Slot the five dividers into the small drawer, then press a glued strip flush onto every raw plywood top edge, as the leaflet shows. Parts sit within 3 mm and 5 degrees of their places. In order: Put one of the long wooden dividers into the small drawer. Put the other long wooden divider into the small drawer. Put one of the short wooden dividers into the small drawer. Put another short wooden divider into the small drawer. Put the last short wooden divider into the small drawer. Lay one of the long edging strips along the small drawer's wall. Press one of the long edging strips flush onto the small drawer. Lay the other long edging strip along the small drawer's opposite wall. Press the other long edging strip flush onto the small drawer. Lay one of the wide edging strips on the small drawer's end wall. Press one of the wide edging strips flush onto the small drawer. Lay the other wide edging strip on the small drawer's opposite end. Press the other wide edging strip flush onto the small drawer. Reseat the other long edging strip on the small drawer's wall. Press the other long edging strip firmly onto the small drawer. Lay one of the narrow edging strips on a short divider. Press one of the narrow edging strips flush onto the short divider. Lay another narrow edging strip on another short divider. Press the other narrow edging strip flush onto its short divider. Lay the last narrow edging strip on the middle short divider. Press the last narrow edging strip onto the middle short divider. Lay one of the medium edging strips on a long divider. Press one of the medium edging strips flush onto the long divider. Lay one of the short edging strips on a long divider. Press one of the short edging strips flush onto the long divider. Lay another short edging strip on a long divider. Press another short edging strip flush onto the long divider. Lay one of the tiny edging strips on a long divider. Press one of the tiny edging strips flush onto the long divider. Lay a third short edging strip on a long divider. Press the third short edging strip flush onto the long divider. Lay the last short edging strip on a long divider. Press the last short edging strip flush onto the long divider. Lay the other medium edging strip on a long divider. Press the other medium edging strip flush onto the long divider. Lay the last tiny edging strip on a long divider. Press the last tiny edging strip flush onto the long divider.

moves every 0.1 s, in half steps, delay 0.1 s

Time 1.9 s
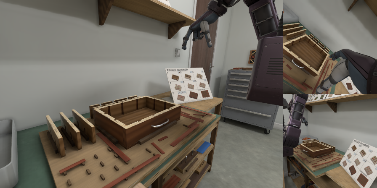C514 R551486379500600500431500572081t513489603i520589604m505590605r491534556l482533550e618428406

B514534576
B512531569
B511527562
B509523552
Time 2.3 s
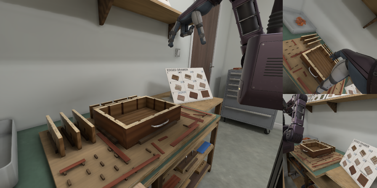C514 R532486353500600500416500554081t513489603i520589604m505590605r491534556l482533550e590428393

B508517539
B505510524
hold
hold
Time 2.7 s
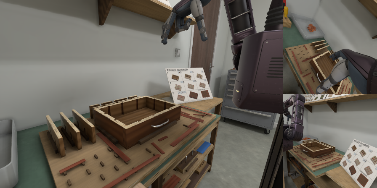C514 R527486340500600500411500545081t513489603i520589604m505590605r491534556l482533550e582428388

hold
hold
hold
hold
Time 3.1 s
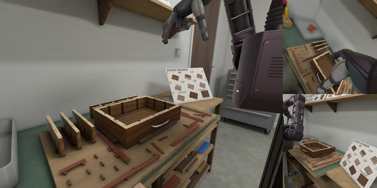C514 R528486341500600500411500545081t513489603i520589604m505590605r491534556l482533550e582428388

hold
hold
R499500498497500500500
R499504496490504497500
R499510488478508493500e496502508
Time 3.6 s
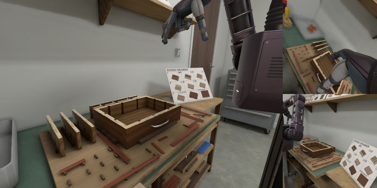C514 R527486340500600499411501545081t513489603i520589604m505590605r491534556l482533550e582428389

R499516478465514488500e494504512
R497518468450522484500e487506519
R494514460433534479500e483508527
R486506453420544474500e480510534
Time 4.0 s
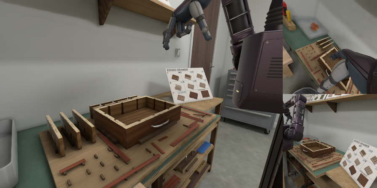C514 R527488336506597477416517551081t513489603i520589604m505590605r491534556l482533550e580429391

R477494450408556467500e477514541
R461476452396568461500e474518546
R439458462385582456500e473522551
R411444485381594450500e473526556
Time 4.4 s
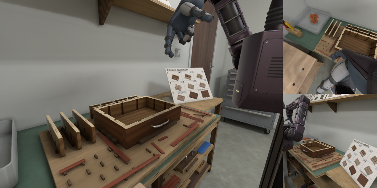C514 R521485323500555416452573548081t513489603i520589604m505590605r491534556l482533550e575433401

R383438519376606443500e472532557
R356442563372618437500e471536560
R340460614369626433500e472538561
R336488663369632433500
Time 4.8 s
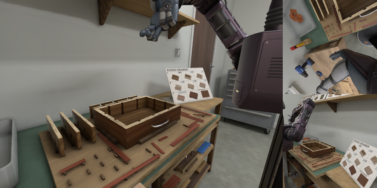C514 R499472327448494415499600494081t513489603i520589604m505590605r491534556l482533550e570437409

R340520710364640433500
R349546743353648435500
R367564752342648443500
R394578740335644455500e447584535
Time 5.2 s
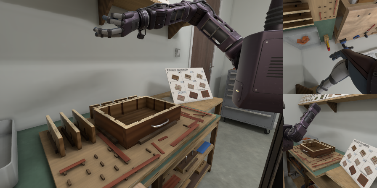C514 R466474369401491508489551415081t513489603i520589604m505590605r491534556l482533550e565447420

R430596712345636468500e450584523
R463614686353632477500e454582515
R494624654372624483500e461578511
R514626627387618487500e467574509
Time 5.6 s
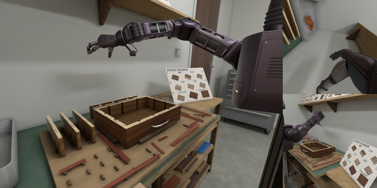C514 R452499419456568558411472465081t513489603i520589604m505590605r491534556l482533550e553467427

R530620597404608490500e473566507
R537608572420598491500e479560505
R537592552437582491500e484550502
R534572534451566490500
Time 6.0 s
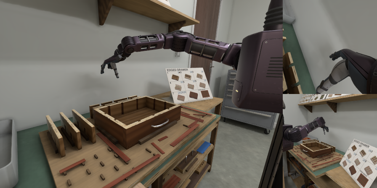C514 R458521436490596525411480541081t513489603i520589604m505590605r491534556l482533550e550477428

R527550520467548492500
R517530510482530496500
R507512503492512499500
hold
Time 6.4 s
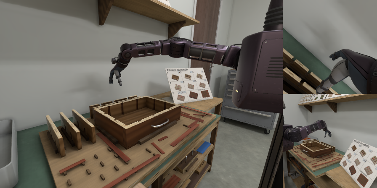C514 R464533441500600500432500574081t513489603i520589604m505590605r491534556l482533550e548484428

hold
hold
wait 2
R502498496
R504496495
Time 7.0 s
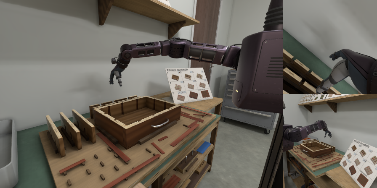C514 R463533441500600500432500573081t513489603i520589604m505590605r491534556l482533550e548484428

hold
hold
hold
R500520497t500509501i500488501m500491500
R500544497t500512501i500485501m500488500
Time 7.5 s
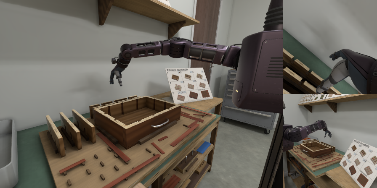C514 R464533440500600500432500573081t513490603i520589604m505589605r491534556l482533550e548483429

R499572498t500513501i500487500m500488500
R500582500503502500500t500512500i500489500m500488500e493540497
R500574497t500512500i500488500m500488500e494536495
R500552497t500512500i500488500m500488500e493526493
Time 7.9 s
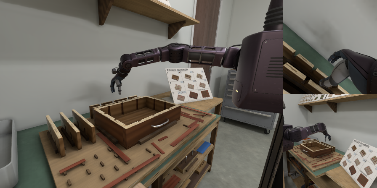C514 R464547441500600501433500574054t513505605i520571605m505574605r491534556l482533550e547490429

R500526497t500512500i500490500m500488500
Rt500509500i500495500m500495500
Rt500503500i500497500m500495500
Rt500503500m500497500
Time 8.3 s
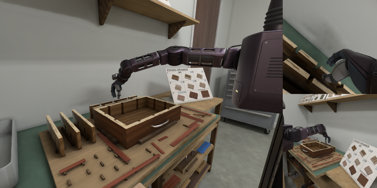C514 R463552440500600501433500574030t513518605i520559605m505562605r491534556l482533550e546493428

Rt500507498i500495499m500495499r500500499
Rt500502500i500499500m500498500r501500500
Rr501500500
Rr500500501
Ri500501500r499500500
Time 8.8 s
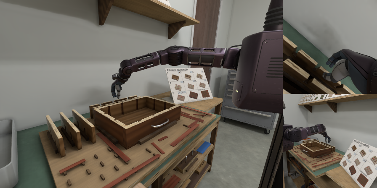C514 R463552441500600501433500574025t513521605i520557605m505558605r492534556l482533550e546493428

R500508497
R499526498498498501500
R498538497
R499540498
R500528497
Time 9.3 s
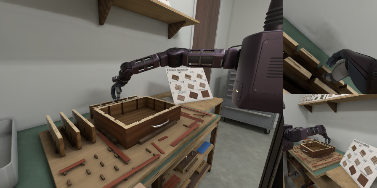C514 R463557440500600500432500573025t513521605i520558605m505558605r491534555l482533550e545497428

hold
hold
R502498499
Rt500506500i500495500m500495500
hold
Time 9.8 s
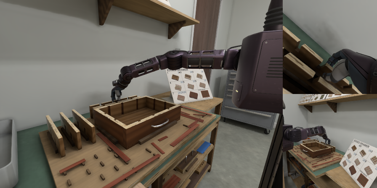C514 R463560440500600500432500573025t513521605i520558605m505558605r491534555l482533550e545498427

Ri500495500m500495500
Rt500505500i500495500m500494500
Rt500505500i500495500m500495500
Rt500505500i500495500m500494500
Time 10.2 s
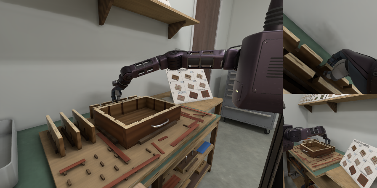C514 R463560440500600500432500573011t513527605i520551605m505551606r491534555l482533550e545498427

Rt500500499i500496500m500499500
Rt500507498i499497499m500497498
Rt501513496i499495498m500495497r500500498l501501498
Rt502518494i499494497m500493496
